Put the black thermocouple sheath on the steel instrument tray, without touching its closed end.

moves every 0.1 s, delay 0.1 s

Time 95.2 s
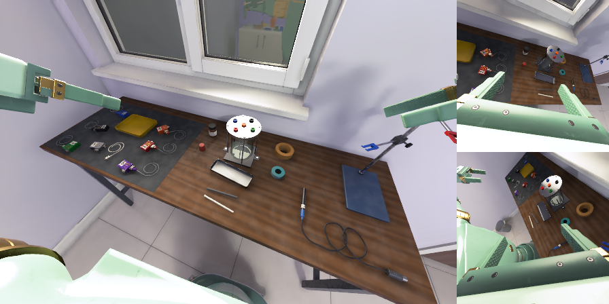C549 R574541305427564524556537574110e630556243 L440543322549567556584481450110e367537245

hold
L500500499e500496496
Le501486490
R500499499 Le502480486
Le503478485
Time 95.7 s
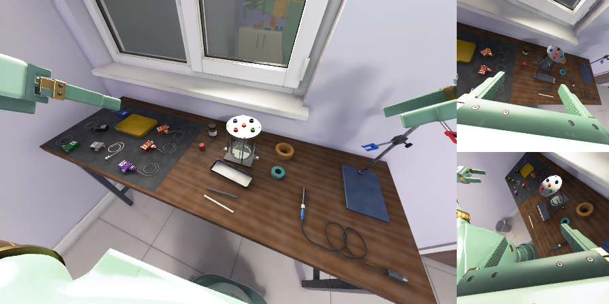C549 R574541305427564524556537574110e630556243 L440543322548567556584481450110e367532241

L500499500e505475485
Le506474484
Le508472484
L499499499e509472484
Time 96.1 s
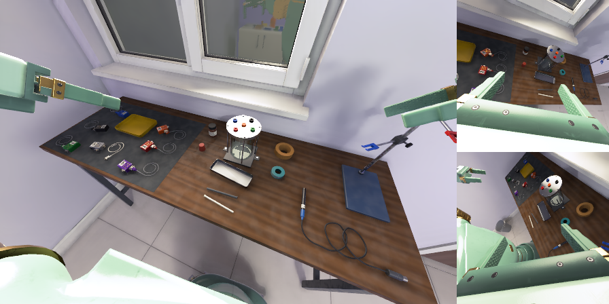C549 R574541305427564524556537574110e630556243 L440543322549567556584481450110e370520235

Le511472486
Le513472487
Le514473488
L500501502501500499500e513477493
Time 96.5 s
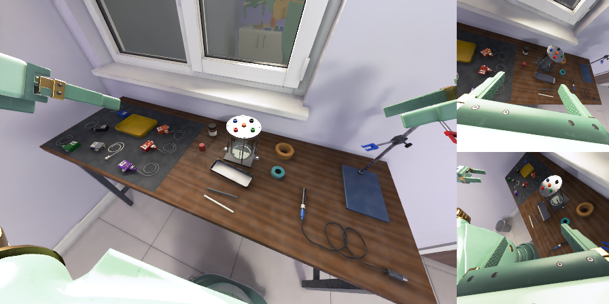C549 R574541305427564524556537574110e630556243 L440543322549567556584481450110e376508229

L501507513503502496500e501494509
L502516524505506493500e488514525
L505523531508508491500e482529533
L510527532510508489500e483537536
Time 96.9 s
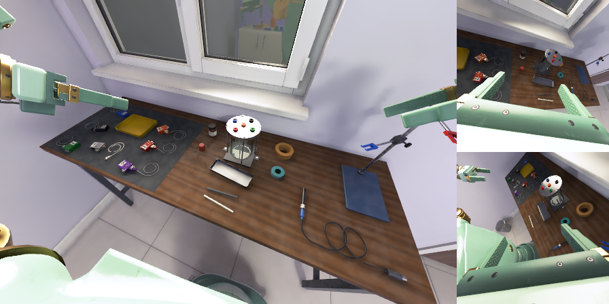C549 R574541305427564524556537574110e630556243 L442549331559558556578477442110e372512238

L516527528512508489500
L521527524514506490500
L526527522515503490500
L530526521515501490500
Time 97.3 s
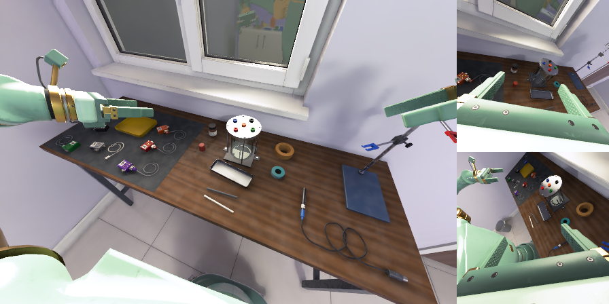C549 R574541305427564524556537574110e630556243 L451561343572536559568478430110e368528253

L531522518512500493500
L530517514509499496500
L529516512507498497500
L531516512506497498500
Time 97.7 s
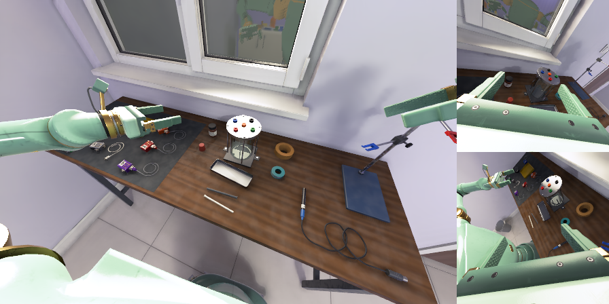C549 R574541305427564524556537574110e630556243 L464569350574520564567483428110e370536270

L535516513505496499500
L540516514505495501500
L546515514504495503500
L550512514503495505500e536538543
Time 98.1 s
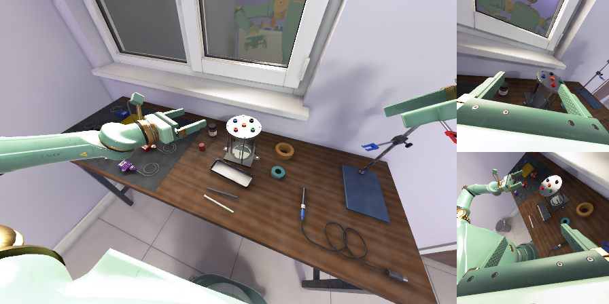C549 R574541305427564524557537574110e630556243 L481576357569516570572489432110e379555286

L551508513503495506500e541529543
L548504511503494506500e543525538
L541499509502494505500
L531496507502495503500
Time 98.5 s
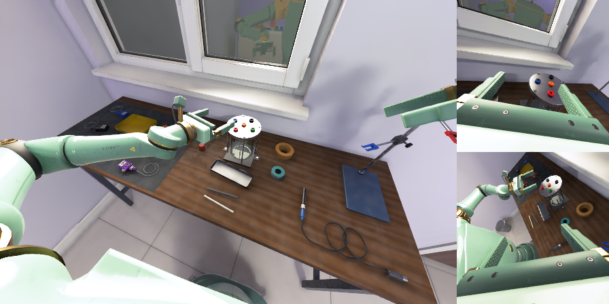C549 R574541305427564524557537574110e630556243 L501579362561519577578498438110e397566302

L520497505501497502500
L511498503500498501500
L506500502
L503501501
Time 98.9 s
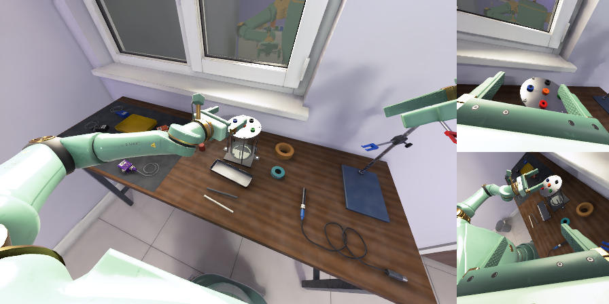C549 R574541305427564524556537574110e630556243 L508579364558519579581500441110e404569306

L501501501
hold
hold
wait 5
L499499499
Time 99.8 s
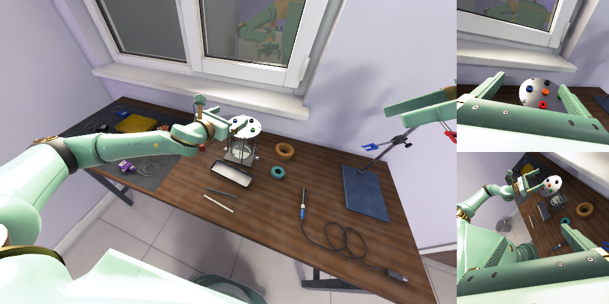C549 R574541305427564524556537574110e630556243 L508579364558519579581500441110e405569306

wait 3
L501500501501500500493
L503501503
L504503505
L505504506500500500493
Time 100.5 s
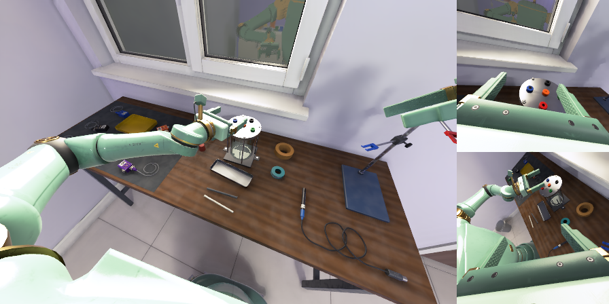C549 R574541305427564524556537574110e630556243 L509580365558518579581500441103e406570307

L505505506
L504505506500500499493
L503505506
L503504504500500500493
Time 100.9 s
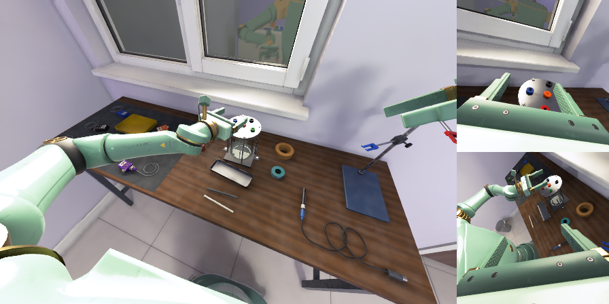C549 R574541305427564524556537574110e630556243 L511582368558518579581499441089e408571308

L502504502500500500500
L501503501500500500493
L500503500
L500504499500500500493
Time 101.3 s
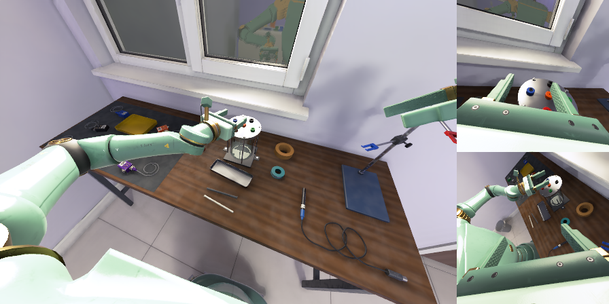C549 R574541305427564524556537574110e630556243 L512584370558518579581499441075e409572308

L500504499
L500502499500500500493
hold
L499500500500500500493
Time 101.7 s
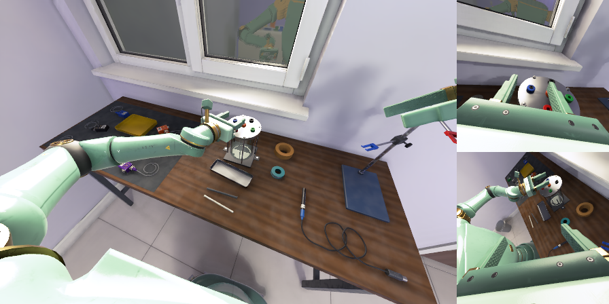C549 R574541305427564524556537574110e630556243 L512585370558518579581499441061e409573308

hold
L500499500500500500493
hold
L500499499500500500493
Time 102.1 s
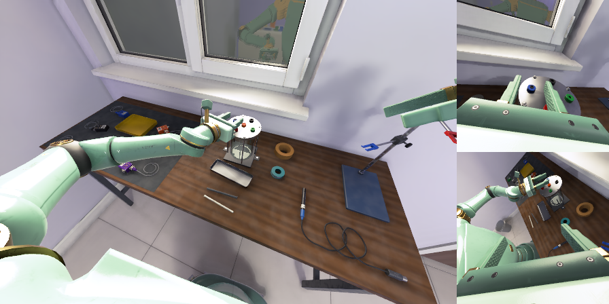C549 R574541305427564524556537574110e630556243 L512585370558518579581499441047e409573307

hold
L499500500500500500493
hold
L500499499500500500493
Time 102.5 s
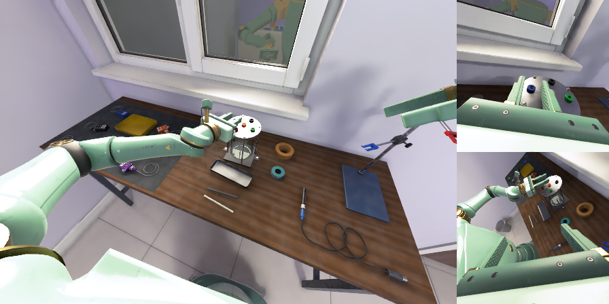C549 R574541305427564524556537574110e630556243 L511586370558519579581499441033e409573307

L500499499
L500499499500500500493
hold
L500499500500500499493
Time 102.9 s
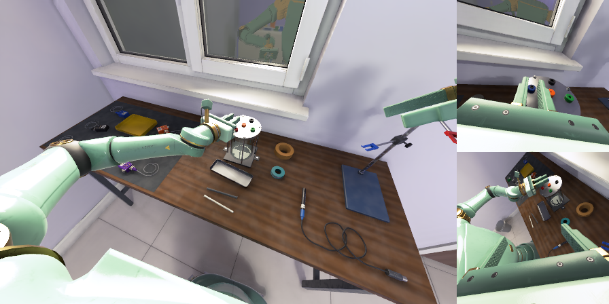C549 R574541305427564524556537574110e630556243 L511586369558519579581499441019e409573307

hold
hold
hold
L500497500500500500493
L500495500500500500504
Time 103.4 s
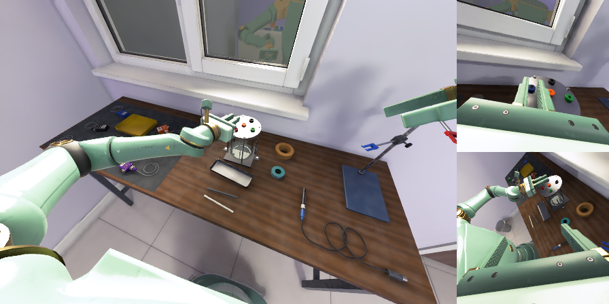C549 R574541305427564524556537574110e630556243 L511585369558519579581499441017e409573307

hold
hold
hold
hold
L500495500502500499510
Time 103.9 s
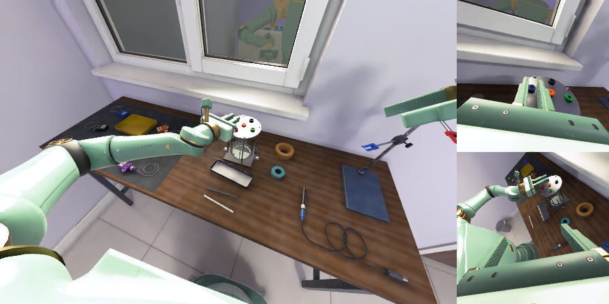C549 R574541305427564524556537574110e630556243 L511585369558520579581499441017e409572307

L500495500502500499505
hold
hold
hold
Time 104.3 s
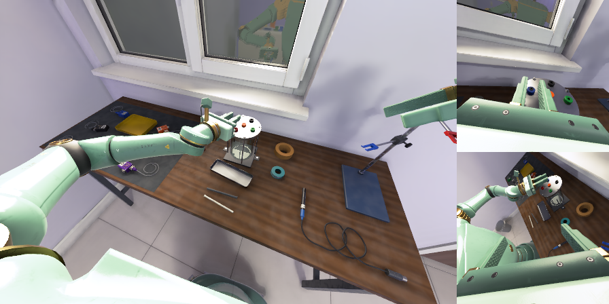C549 R574541305427564524556537574110e630556243 L511584370558518579581499441022e409573307

L500500499500500500493
hold
hold
hold
L500499499500500500497
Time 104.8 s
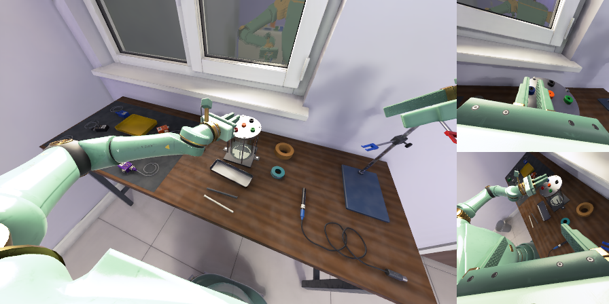C549 R574541305427564524556537574110e630556243 L512584370558518579581499441015e409573308

hold
hold
hold
L499501500
L499503500
